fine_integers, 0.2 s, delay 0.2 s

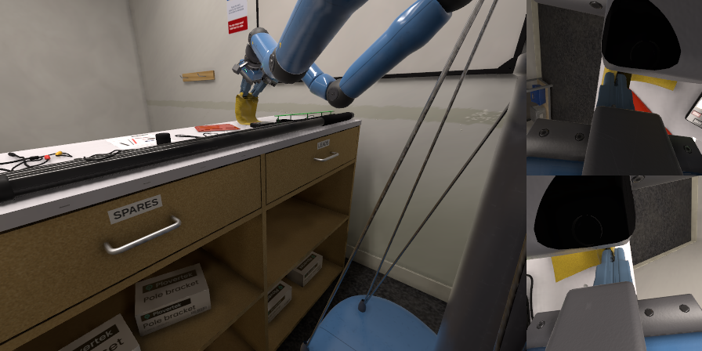R 741 -237 1030, 58 30 -76, 80 0 61, 3. L 740 -172 1034, 60 -19 -77, -79 0 -61, 3. Camera -39 567 1041, 64 -69 -34, -74 -67 -2
74136,-23740,102981,18283,20395,9508,318,74014,-17152,103416,-18347,19608,-8357,266

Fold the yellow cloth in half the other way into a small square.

77565,-23751,97687,19065,20749,8996,0,77617,-16927,98071,-19568,19926,-8801,0
